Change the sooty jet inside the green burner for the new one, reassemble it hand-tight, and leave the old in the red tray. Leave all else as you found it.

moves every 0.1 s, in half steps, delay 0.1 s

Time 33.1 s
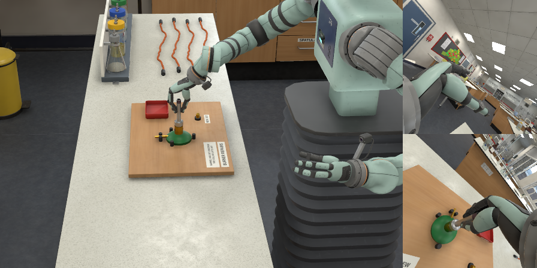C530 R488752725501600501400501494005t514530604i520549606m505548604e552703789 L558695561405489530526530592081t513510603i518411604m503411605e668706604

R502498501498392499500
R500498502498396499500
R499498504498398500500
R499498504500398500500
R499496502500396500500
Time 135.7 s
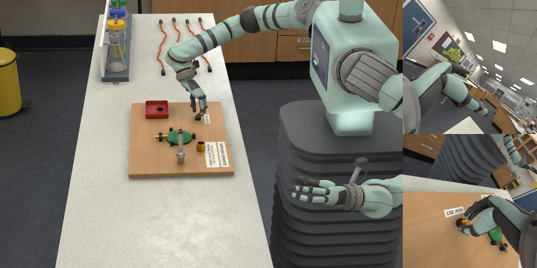C530 R503773758500600500559500419021t513523605i520556605m505556606e549705799 L558711561405489530526530592081t513510603i518411604m503411605e669713599

R502506500
R500502500
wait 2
Rt500503500i500497500m500497500
Rt500505500i500495500m500495500
Rt500505500i500494500m500494500
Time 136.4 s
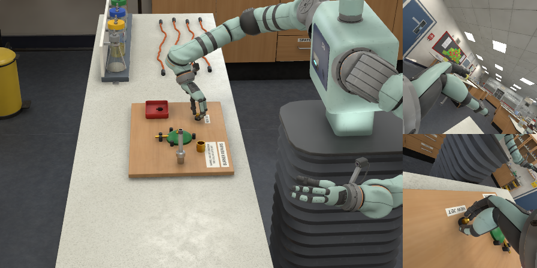C530 R503775758500600500559500419019t513524605i520555606m505555606e549706799 L558711561405489530525530592081t513510603i518411604m503411605e669713599

Rt500505500i500494500m500494500
Rt500505500i500494500m500494500
Rt500505500i500494500m500494500
Rt500501499i500498499m500499499
Rt500505498i499497498m500498498
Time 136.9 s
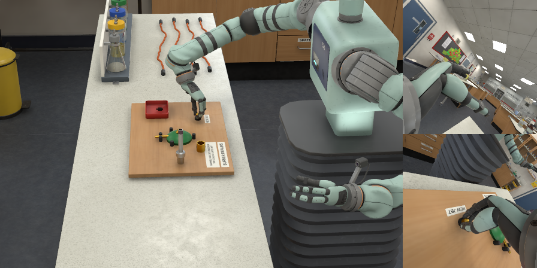C530 R503774758500600500559500419007t513529605i520548606m505548606e549706799 L558711561405489530525530592081t513510603i518411604m503411605e669713599

Rt501510496i499496498m500496497
Rt501512496i499495498m500495497
Rm500495498
Ri499494498
hold
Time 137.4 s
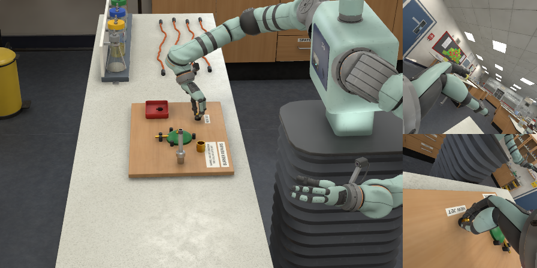C530 R503775758500600500559500419005t513530604i520548605m505548605e549706799 L558711561405489530526530592081t513510603i518411604m503411605e669713599

hold
R500494500
R500488500
R502480500
R502474501
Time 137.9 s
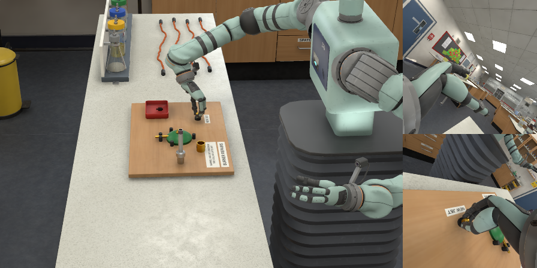C530 R502773758500600500559500419005t513530604i521548605m506548605e549704800 L558711561405489530525530592081t513510603i518411604m503411605e669713599

R500476500
R500482500
hold
hold
hold
